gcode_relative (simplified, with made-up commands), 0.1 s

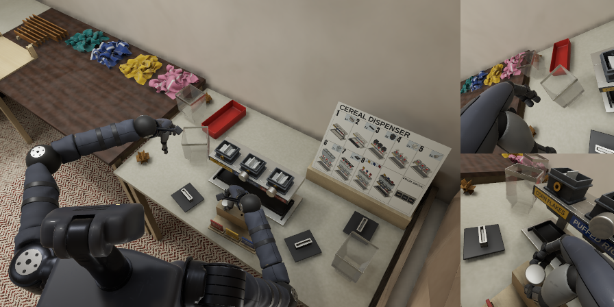R 523 -156 101, -4 42 -91, 100 9 0, 27, tips 15 26 124, 24 67 125, 6 68 125, -9 40 58, -21 40 53. L 651 69 308, 0 1 -100, -100 3 0, 77, tips 15 -1 124, 24 -92 126, 6 -93 126, -10 -40 66, -22 -39 59. Base. Camera -195 -320 1337, 61 11 -78, 12 -99 -5

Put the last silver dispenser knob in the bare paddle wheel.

T1 G91 G1 X0.0 Y0.0 Z9.0 A0.0 B0.0 C0.0 S12.1
